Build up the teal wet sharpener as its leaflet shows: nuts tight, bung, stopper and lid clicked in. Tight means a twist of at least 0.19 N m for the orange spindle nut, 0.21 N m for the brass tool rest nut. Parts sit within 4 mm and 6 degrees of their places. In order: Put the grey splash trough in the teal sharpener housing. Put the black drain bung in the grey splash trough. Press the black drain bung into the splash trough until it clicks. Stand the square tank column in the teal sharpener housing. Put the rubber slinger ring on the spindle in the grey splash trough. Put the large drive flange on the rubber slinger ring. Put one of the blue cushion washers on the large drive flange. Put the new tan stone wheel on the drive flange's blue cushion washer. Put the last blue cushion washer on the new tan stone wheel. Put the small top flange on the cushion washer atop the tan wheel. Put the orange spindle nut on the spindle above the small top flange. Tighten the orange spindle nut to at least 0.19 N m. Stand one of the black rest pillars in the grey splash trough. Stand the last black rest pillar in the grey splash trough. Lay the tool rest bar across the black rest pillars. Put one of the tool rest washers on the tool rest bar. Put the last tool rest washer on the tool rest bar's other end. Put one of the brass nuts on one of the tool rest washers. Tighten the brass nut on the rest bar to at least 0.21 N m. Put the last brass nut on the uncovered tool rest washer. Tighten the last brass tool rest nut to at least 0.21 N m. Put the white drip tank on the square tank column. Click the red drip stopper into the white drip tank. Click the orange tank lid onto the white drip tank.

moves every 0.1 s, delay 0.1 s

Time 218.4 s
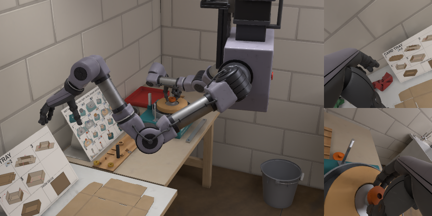C525 R509759825500600501575500566038t514519624i523571625m505573625r488543556l472540551e554711755 L414671580500600500597500478096t515512623i526395624m505394625r484394622l460398603e487685575

R500501498500445499500t500497500i500504500m500503500
R500500499500444500500
R501500498499444500500t500497500i500502500
R500500498499446500500t500499500i500502500r500498504l500499503
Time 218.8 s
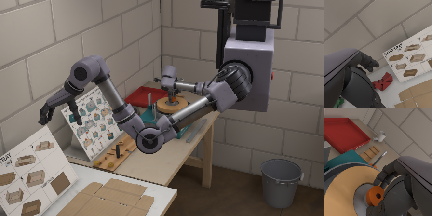C525 R509760824501600501505499600044t514517624i523575625m505576625r488543556l472540551e579716758 L415671580500600500597500478096t515512623i526395624m505394625r484394622l460398603e487685575

R500500499499445501500t500501500r500499505l501498505
R500501499499445501500r500500506l501498507
R501500499499445501500t501501500r500499506l500499505
R501500499499450501500r500499505l500500504
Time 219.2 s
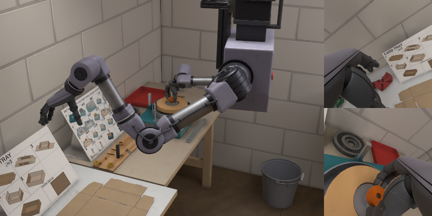C525 R509760823501600501431500573044t514517624i523576625m505576625r488542562l473538557e600703770 L415671580500600500597500478096t515512623i526395624m505394625r484394622l460398603e487685575

R501499500499453500500r500498504l500500502
R501500501499456500500
R501499502498458500500
R502499502498459500500
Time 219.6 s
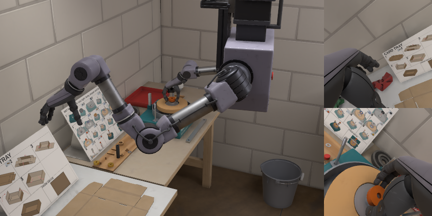C525 R509760823501600501401501516044t515517624i523576625m505576625r489540566l473538559e600692779 L415671580500600500598500478096t515512623i526395624m505394625r484394622l460398603e487685575

R501499502499457500500
R500499501499456501500
R500499500498455501500
R500499500499456500500
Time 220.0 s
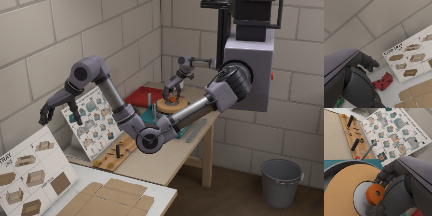C525 R510760824500600501411501454044t515517624i523576625m505576625r489540566l473538559e584693780 L415671580500600500598500478096t515512623i526395624m505394625r484394622l460398603e487686576

R500499498499461499500
R499499496498476499500
hold
R500499498499498499500
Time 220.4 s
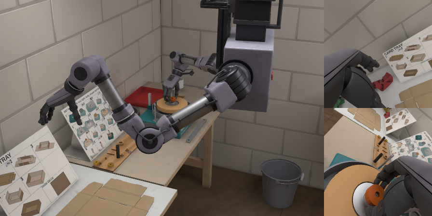C525 R510760823500600501434500425044t515517624i523577625m505576625r489540566l473538559e565691778 L415671580500600500597500478096t515512623i526395624m505394625r484394622l460398603e487686576

R500500499
hold
hold
Rt500502500i500498500m500498500
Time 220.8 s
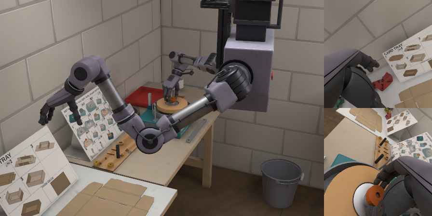C525 R510760823500600500434500425044t515517624i523577625m505576625r489540566l473538559e564691778 L415671580500600500598500478096t515512623i526395624m505394625r484394622l460398603e487686575

Rt500505500i500495500m500495500
Rm500495500
Rt500505500i500495500m500495500
Rt500508499m500497499r500500499
Rt501518496i500493498m500493497r500500497l500500498
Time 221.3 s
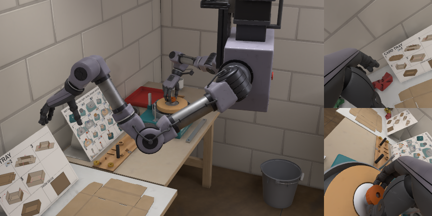C525 R510760823500600500434500425036t515520625i523571625m505572626r489540566l473538559e564691778 L415671580500600500598500478096t515512623i526395624m505394625r484394622l460398603e487686575

R500500500500503500500t502525493i499490497m500490496
R499500501501517500500t502522494i499492498m500491497r500500497l500500497
R499499501501531500500i499490498m500489497r500500497
R499499500500540501500l500500498
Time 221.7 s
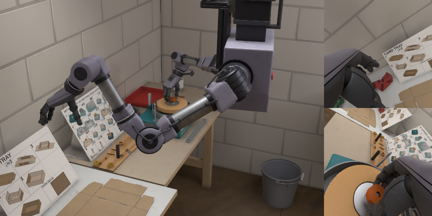C525 R510760823501600501418502442034t516523624i523571625m505572625r489540562l473538556e577693779 L415671580500600500597500478096t515512623i526395624m505394625r484394622l460398603e487685575

R499500500500543501500t501519495r500500497l500500498
R499500500500544501500i499491498m500490497r500501497l500500498
R499500500500543501500t501518496l500500498
R499500500500542501500t501517497i499493499m500491498r500501498l500501498
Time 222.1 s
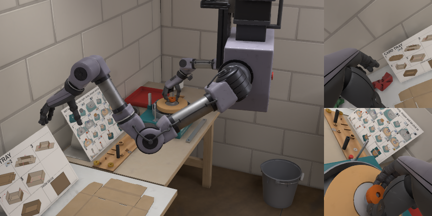C525 R509760823501600500400501502034t515522624i523570625m505571625r488541558l473538554e598691780 L415671580500600500598500478096t515512623i526395624m505394625r484394622l460398603e487685575

R498499500501541501500t501516497m500492498r500501498l500501498
R498499500501542501500t501515497i500494499l500501498
R498500501501544501500t502514497i500495499m500493498r500501499
R499500502501548500500t503511498i500496499m500494498r500501499l500501499
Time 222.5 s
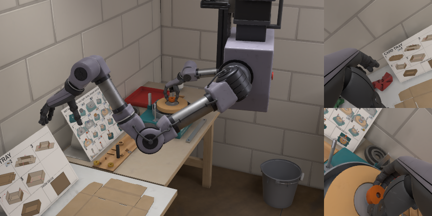C525 R509760823500600499420500559034t514522625i523570625m505572625r488542557l473539552e602699774 L415671580500600500598500478096t515512623i526395624m505394625r484394622l460398603e487686575

R499500502501552500500t502510498i500497499m500495498r500501499
R499500502501555500500t502509498l500501499
R499500502500557499500m500495499
R500500502500556499500t505512498m500494499
